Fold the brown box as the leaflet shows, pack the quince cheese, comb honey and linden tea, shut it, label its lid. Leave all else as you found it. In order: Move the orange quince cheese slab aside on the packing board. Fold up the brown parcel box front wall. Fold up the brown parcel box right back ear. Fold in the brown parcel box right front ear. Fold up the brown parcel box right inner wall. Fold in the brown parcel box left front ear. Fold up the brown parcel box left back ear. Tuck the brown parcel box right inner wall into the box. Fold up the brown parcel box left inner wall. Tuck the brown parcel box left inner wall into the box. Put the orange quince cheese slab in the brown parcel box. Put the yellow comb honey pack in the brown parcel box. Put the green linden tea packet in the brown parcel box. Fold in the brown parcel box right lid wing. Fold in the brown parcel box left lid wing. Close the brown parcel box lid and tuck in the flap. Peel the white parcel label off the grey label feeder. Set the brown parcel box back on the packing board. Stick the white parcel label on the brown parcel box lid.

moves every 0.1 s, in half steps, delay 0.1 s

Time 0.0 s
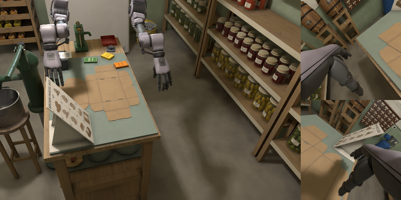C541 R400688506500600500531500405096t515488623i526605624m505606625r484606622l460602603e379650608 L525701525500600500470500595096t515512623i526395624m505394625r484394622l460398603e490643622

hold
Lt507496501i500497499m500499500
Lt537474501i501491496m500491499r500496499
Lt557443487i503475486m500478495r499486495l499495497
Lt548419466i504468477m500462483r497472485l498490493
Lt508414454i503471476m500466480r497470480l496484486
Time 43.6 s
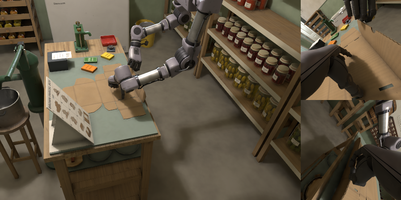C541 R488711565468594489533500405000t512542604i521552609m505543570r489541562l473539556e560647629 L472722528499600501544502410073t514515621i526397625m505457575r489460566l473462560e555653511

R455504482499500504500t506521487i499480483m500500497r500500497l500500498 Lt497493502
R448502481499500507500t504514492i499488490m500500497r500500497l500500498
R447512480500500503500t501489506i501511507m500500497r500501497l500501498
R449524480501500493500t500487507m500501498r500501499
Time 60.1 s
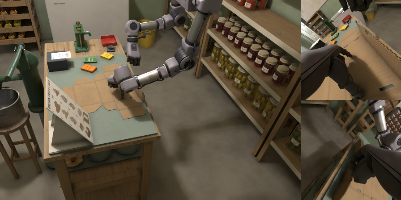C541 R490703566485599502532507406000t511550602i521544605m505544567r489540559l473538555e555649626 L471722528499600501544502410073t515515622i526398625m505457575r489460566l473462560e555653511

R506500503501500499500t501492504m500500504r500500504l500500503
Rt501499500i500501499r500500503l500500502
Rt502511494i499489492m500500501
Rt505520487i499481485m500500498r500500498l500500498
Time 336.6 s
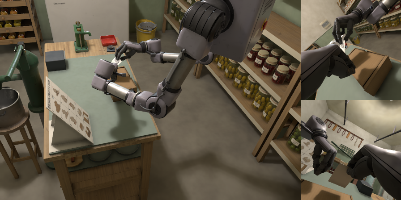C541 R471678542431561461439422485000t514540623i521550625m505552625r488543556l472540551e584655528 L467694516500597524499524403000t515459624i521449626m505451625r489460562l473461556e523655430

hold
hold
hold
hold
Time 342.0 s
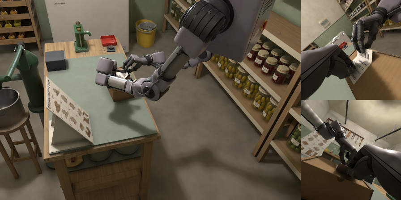C541 R479701547431561460440422485000t514540623i521550625m505552625r488543556l472540551e583654535 L464704539500597524500524403000t515456622i521448626m505452624r488457556l472460552e518651451

L506508500t501495497i500505498m500502498r500501502l500501502
Lt502488494i499509496m500506496
Lt502485494i499510496m500507496r500500501l500500501
Lr500500499l500500499
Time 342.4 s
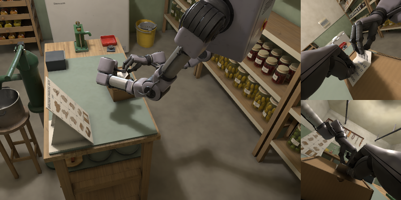C541 R479701547431561460440422485000t514540623i521550625m505552625r488543556l472540551e583654535 L464704539500597524500524403000t514456621i521448625m505451624r488458557l472460552e519651451

Rt502506499i500493498m500498499 Li499510496
R500496500t501502499i500498499m500499499 Lt502486495m500507497r500499499l500499499
R497494500t500499500i500501500m500501500
R496494499 L503508500t502485494
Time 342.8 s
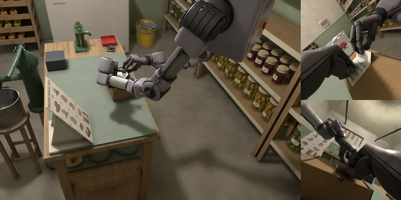C541 R479700547431561460440422485000t514539624i521550625m505552625r488543556l472540551e583654535 L465704539500597524500524403000t515455622i521448626m505452624r488457556l472460551e519651451

R496492499i500501500m500501500 Li499511495m500507496
R497492500t500500499i500501500m500502500 Lt503485494i499512495
R499492501t500498499i500503500m500504500
R511494506t501494499i501509500m500508500r500499503l500499502
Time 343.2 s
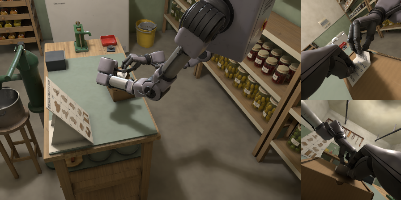C541 R478699546431561460440422485002t514536624i521552625m505554624r488543556l472540551e583654534 L465704539500597524500524403000t515455622i521448626m505452624r488457556l472460551e519651451

R527498513t501493500i501511501m500508501r500498506l500499504
R535500516t502495500m500506501r500497507l500499504
R537494517i500504500r500498506l500499505
R538468522l500499504
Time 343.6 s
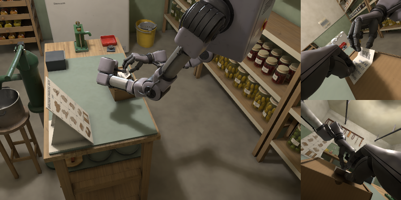C541 R482699548431561460440422485022t514525624i522562626m505562625r489541562l473539555e586655534 L465704540500597525500525403000t515454622i521447626m505452624r488457556l472460551e519651451

R536444532t501502499r500500502l500499503
R521442553t501504499
R502452574t501506499r500500501l500500501 L503514494t502486494l500500499
R488460585t500505499 L501508496
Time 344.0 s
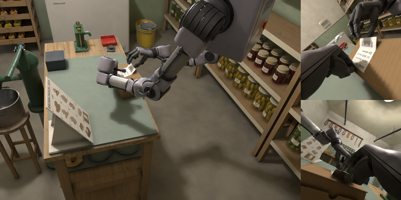C541 R487690554431561460440422485025t516524624i522563625m505563625r489540565l473538559e594657537 L465704539500597525500525403000t515454622i521447626m505452624r488457556l472460551e519651451

R483464586t499504499
R482466585t499503500 L499500501
R482466579t499503500 L501504501
R489478552 L501504501
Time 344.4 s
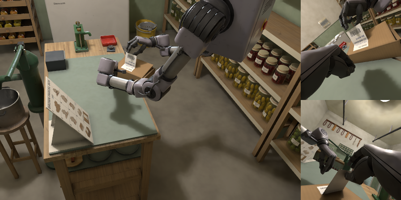C541 R484683572431561460440422485021t515527624i522563625m505563625r489540566l473538559e588652550 L465705539500597524500524403000t515454622i521447626m505452624r488457556l472460550e519652451

R497494517 L500504500t501493498i499509497m500503499r500499498l500499499
R501502499 L500506497t500502501i500504499m500499501
Lt500502500r500501501l500501501
Rt500499501 L499502501r500502503l500502503
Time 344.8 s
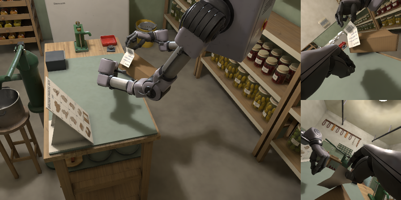C541 R483680578431561460439422485018t515530624i522563625m505563625r489540566l473538559e586650555 L465706539500597524500524403000t515455623i521447626m505451625r488456555l472459550e519651451

L500504500i500503499r500502504l500502504
Rt500499500 L500506500r500501503
Rt500499500 L500504500
L500502500r500500501l500500501
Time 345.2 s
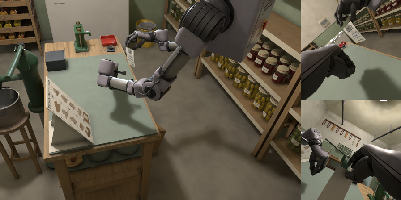C541 R483680578431561460440422485019t515529625i522563625m505563625r489540566l473538559e586650555 L465707539500597524500524403000t515457623i521447626m505451625r488458559l473461553e519651451

Rt500499500 L500504500r500500501
L499506499
Rt500499500 L500504500
L500504500
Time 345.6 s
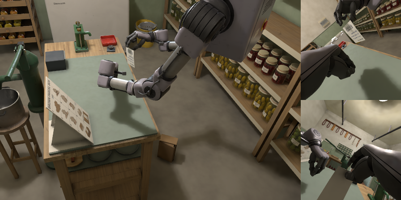C541 R483680578431561460440422485020t515528624i522563625m505563625r489540566l473538559e586650555 L465708539500597524500524403000t515457623i521447626m505451625r488458560l473461554e519651452

L500504500
L500504500
hold
hold
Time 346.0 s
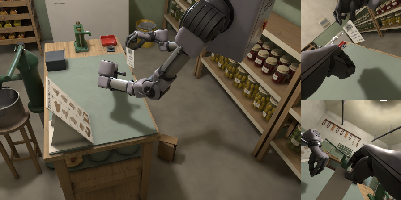C541 R483680578431561460440422485021t515527624i522563625m505563625r489540566l473538559e586650555 L465708539500597524500524403000t515457623i521447626m505451625r488458560l473461554e518651452

R514502495 L502478459499504501500t499500500i500502499m500499500
R531504489 L504456418497508503500t499512502i501490502m500488503r500501501l500501501
R554508478 L510452393496512501500t499536504i503469503m500469505r500501504l500501503
R567508474 L518460398496512499500t500551500i504455500m500453502r500501505l500501504
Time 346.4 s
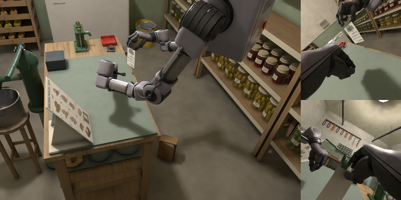C541 R486680578431561460439422485021t515527624i522563625m505563625r489540566l473538559e589651553 L465704531499597523497523403000t515460623i521445626m505448626r488459560l473461555e520653444

R577508475 L532472407496514501500t500542497i504459496m500458498r500501504l500501504
R580508473 L552488410496514501500m500473496
R581508471 L568500412496514501500t500508498m500489497r500500501l500500501
R581510471 L576508412494514500500t501502499
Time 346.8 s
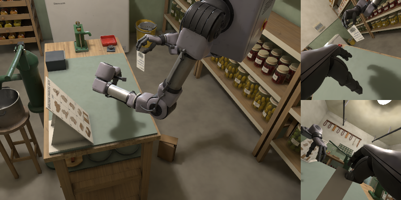C541 R501681572431561461439422485021t515527624i522563625m505563625r489540566l473538559e605655548 L472698511500598521488521403096t514511623i526397625m505397627r489460565l473463559e525656427

R580510473 L579510415494514500500
R580508473 L580510416494514500500t501499500i500499499
R578508471 L579510418496514501500
R577508473 L576510417497514500500
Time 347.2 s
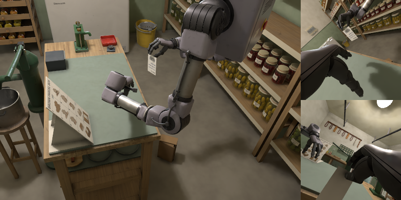C541 R518683567431561461439422485021t515527624i522563625m505563625r489540566l473538559e623656543 L488699493501599517478517404096t515513622i526396625m505393626r489460566l473463560e537655408

R577508473 L576510417497514500500
R580508473 L577510416496514501500
R580510473 L577510419496514501500
R580510473 L576510417496514501500
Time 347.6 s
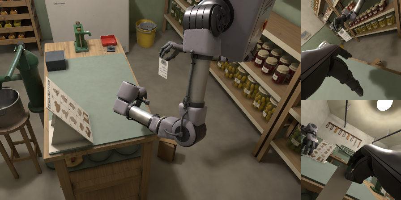C541 R535685561431561461439422485021t515527624i522563625m505563625r489540566l473538559e639653539 L505701475502599514469514406096t515512623i525399626m505393626r489460566l473463560e547649390

R577508473 L576512417494512500500
R577508473 L576512417494512500500
R577508473 L574518422496514501500
R578508471 L573526423496514501500
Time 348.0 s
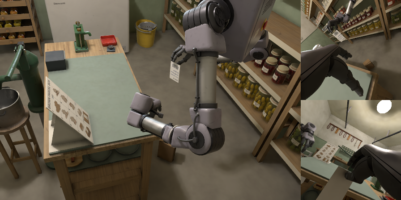C541 R552686555431561461439422485021t515527624i522563625m505563625r489540566l473538559e653646535 L522703458502599511460511409096t515512623i525399626m505393626r489460566l473463560e555636373

R580508473 L572538424496512501500
R580510473 L570546423496512501500
R575508474 L567554429496512501500
R571506475 L566558430496510501500
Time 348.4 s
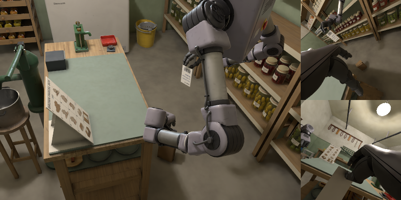C541 R569688550431561460439422485021t515527624i522563625m505563625r489540566l473538559e666638533 L537711441502600508451508413096t515512623i525399626m505393626r489460566l473463560e563626365

R558506479 L567560432496510501500
R541506485 L566562430496512501500
R520502492 L563562430496512501500
R507500499t500501500 L563562430496510501500
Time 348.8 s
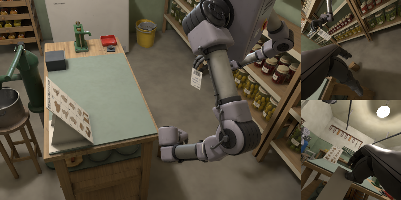C541 R581689545431561460440422485021t515527624i522563625m505563625r489540566l473538559e673631531 L551723427501600505444505417096t515512623i525399626m505393626r489460566l473463560e572622365

L566560430496510501500
L566560430497512503500
L564560431497512503500
L564562431496512501500
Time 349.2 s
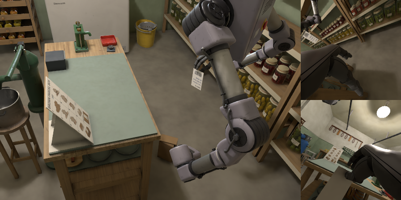C541 R582689545431561460440422485020t515528624i522563625m505563625r489540566l473538559e673631531 L565736412501600503438503422096t515512623i525399626m505393626r489460566l473463560e580623368

Rt500499500 L566562430496512501500
L562556434496510501500
L540536458
hold
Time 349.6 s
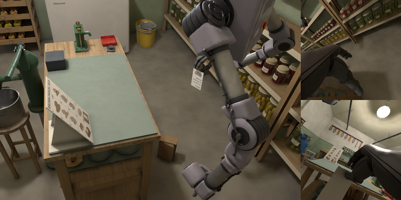C541 R582689545431561460440422485021t515528624i522563625m505563625r489540566l473538559e673631531 L579749397500600501432501427096t515512623i525399626m505393626r489460566l473463560e583627374

L499500499499502501500
hold
hold
hold
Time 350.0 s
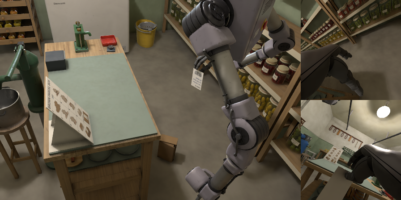C541 R582689545431561460440422485021t515527624i522563625m505563625r489540566l473538559e673631531 L581751396499600500431500428096t515512623i525399626m505393626r489460566l473463560e583628375

L499500501
B503498501
B509493504
B517487509
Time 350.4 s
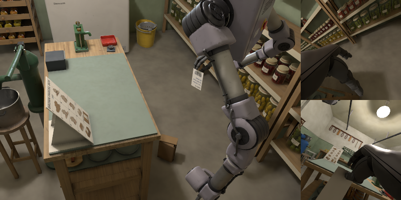C541 R582690546431561460440422485021t515527624i522563625m505563625r489540566l473538559e673631531 L581751396499600500431499428096t515512623i525399626m505393626r489460566l473463560e583628375

B526480513
B534474517
B540469520
B546466523
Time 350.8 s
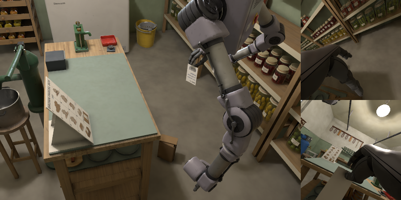C541 R574689559433561457440422482021t515527624i522563625m505563625r489540566l473538559e667631546 L579751410499600500434499425096t515512623i526399626m505393626r489460566l473463560e582628387

Rt500500501 B551462525
B555460527
B556458528
B555459527
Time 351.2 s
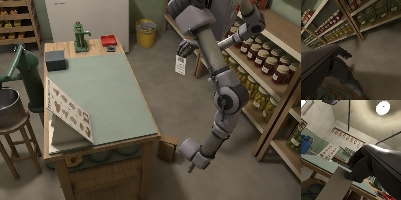C541 R558689584436561453442422478021t515527625i522563625m505563625r489540566l473538559e652631576 L574751435499600500440500420096t515512623i526398626m505393626r489460566l473463560e579628411

B554460526
Rt500500499 B551462525
B547465523
B541469521
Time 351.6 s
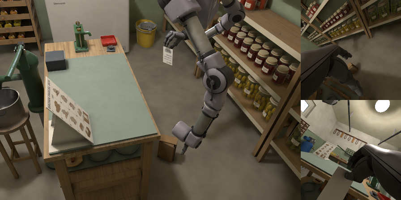C541 R539689608440561448444422473021t515527625i522563625m505563625r489540566l473538559e634631607 L567751461499600500446499416096t515512623i526398626m505393626r489460566l473463560e574628437

B534475517
B527480514
B518486509
B510492505
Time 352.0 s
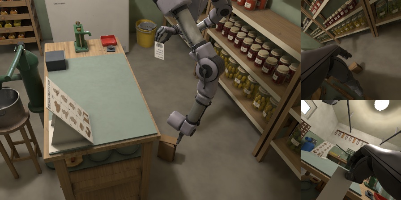C541 R527689621443561445445422471021t515527624i522563625m505563625r489540566l473538559e620631628 L562751476499600500450499413096t515512623i526398626m505393626r489460566l473463560e570628454

B504495502
B504491504
B507482508
B513472513
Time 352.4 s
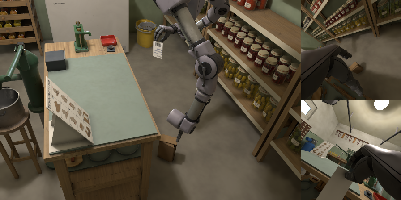C541 R525690624444561444445422470021t515527624i522563625m505563625r489540566l473538559e618631633 L562750479499600500451499413096t515512623i526398626m505393626r489460566l473463560e569628459

B517463516
B522454520
B524448522
B527443524
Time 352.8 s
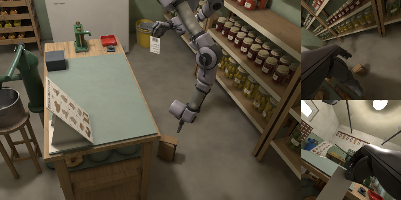C541 R520689641446561441447422467021t515527624i522563625m505563625r489540566l473538559e612631652 L564751498499600500456500410096t515512623i526398626m505393626r489460566l473463560e572628476

B529439527
B530437528
R499500501t500501500 B530436528
B529437527
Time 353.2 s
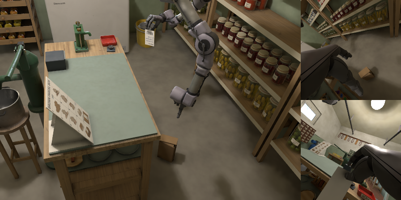C541 R510689667451561437450422463021t515527624i522563625m505563625r489540566l473538559e602631684 L565751528499600500463500407096t515512623i526398626m505393626r489460566l473463560e574628505

B528441526
B526446524
B523452521
B519458518
